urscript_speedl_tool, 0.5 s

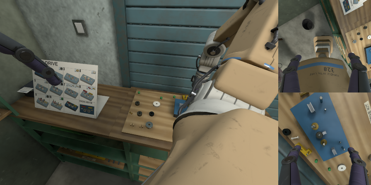R 295 436 459, 0 100 0, -73 0 -69, 126, tips 0 -75 146, 0 74 147. L -189 106 102, 0 100 0, 58 0 81, 126, tips 0 75 146, 0 -74 147. Base. Head -54 40. Camera 543, 0 65 76, 100 0 0

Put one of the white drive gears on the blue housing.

speedl(in_tool([-0.139, 0.087, 0.004, 0.00, 0.00, -0.03]), a=5) # right
rq_move(68) # right
set_thumb([0.000, 0.030, 0.000]) # right
set_index([0.000, -0.039, 0.001]) # right
speedl(in_tool([0.000, 0.000, 0.000, 0.00, 0.00, 0.00]), a=5) # left
rq_move(0) # left
set_thumb([0.000, 0.000, 0.000]) # left
set_index([0.000, 0.000, 0.000]) # left
set_base([0.000, 0.000, 0.000])
set_head([0.00, 0.00])
